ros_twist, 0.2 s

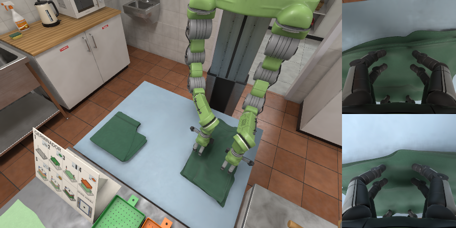R 445 19 863, 0 0 -100, -98 19 0, 56, tips 18 -36 147, 18 36 146, -18 36 146, -18 -36 146. L 479 190 864, 0 0 -100, 98 -20 0, 55, tips 18 36 146, 18 -36 146, -18 -36 147, -18 36 146. Base. Camera 966 69 1764, -57 -28 -77, -44 90 1

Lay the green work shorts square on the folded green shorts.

right_twist: {linear: {x: -0.002, y: -0.004, z: -0.055}, angular: {x: 0.00, y: 0.00, z: 0.00}}
right_gripper: {position: 0.056}
right_thumb: {thumb_x: 0.000, thumb_y: 0.000, thumb_z: 0.000}
right_index: {index_x: 0.000, index_y: 0.000, index_z: 0.000}
right_middle: {middle_x: 0.000, middle_y: 0.000, middle_z: 0.000}
right_ring: {ring_x: 0.000, ring_y: 0.000, ring_z: 0.000}
left_twist: {linear: {x: 0.002, y: -0.003, z: -0.056}, angular: {x: 0.00, y: 0.00, z: 0.00}}
left_gripper: {position: 0.056}
left_thumb: {thumb_x: 0.000, thumb_y: 0.000, thumb_z: 0.000}
left_index: {index_x: 0.000, index_y: 0.000, index_z: 0.000}
left_middle: {middle_x: 0.000, middle_y: 0.000, middle_z: 0.000}
left_ring: {ring_x: 0.000, ring_y: 0.000, ring_z: 0.000}
cmd_vel: {linear: {x: 0.000, y: 0.000}, angular: {z: 0.00}}
